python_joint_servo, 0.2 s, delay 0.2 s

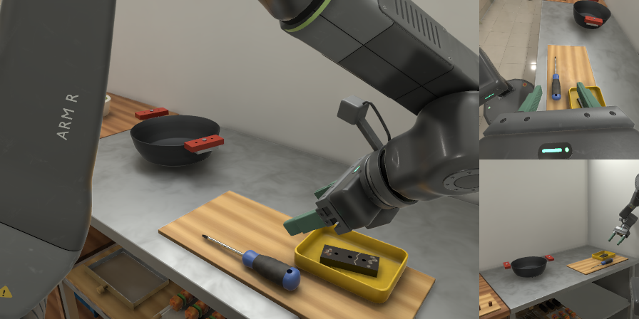R joints -21 31 88 44 86 41, 381 236 1025, -52 55 -66, 61 78 17, 70. Torso joints 458. Base. Camera 295 -232 1312, -2 91 -41, 100 3 1
arm.servo_j([-0.358, 0.545, 1.537, 0.770, 1.504, 0.712])
arm.gripper.move(0.070)
torso.move(0.458)
base.move(0.000, 0.000, 0.000)

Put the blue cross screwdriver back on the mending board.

finish()
